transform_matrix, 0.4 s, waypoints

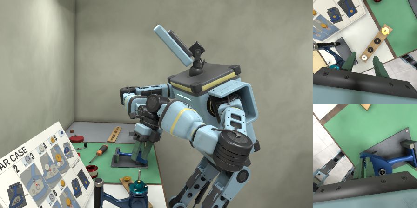R 355 41 71, -2 1 -100, 88 -48 -2, 7. L 444 279 167, 29 2 -96, -81 -53 -25, 50. Base. Camera 660 1098 540, -30 -93 -19, -95 30 7
right matrix: 0.480 0.877 -0.017 0.355 0.877 -0.480 0.014 0.041 0.004 -0.021 -1.000 0.071; gripper: 0.007
left matrix: 0.513 -0.809 0.288 0.444 -0.847 -0.531 0.017 0.279 0.139 -0.253 -0.957 0.167; gripper: 0.050
base: 0.000 0.000 0.000

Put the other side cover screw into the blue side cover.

right matrix: 0.518 0.855 -0.007 0.356 0.856 -0.518 0.010 0.040 0.005 -0.011 -1.000 0.069; gripper: 0.000
left matrix: 0.513 -0.809 0.288 0.444 -0.847 -0.531 0.017 0.279 0.139 -0.253 -0.958 0.167
